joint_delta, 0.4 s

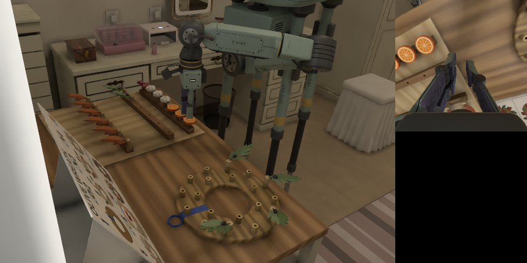R joints -79 110 69 127 62 95 -15, 564 58 138, 0 1 -100, 61 79 1, 17. Torso joints 589. Base. Camera 1293 722 672, -65 -55 -52, -67 74 5

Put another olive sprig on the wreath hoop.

R683492482527490502673500 B500500500
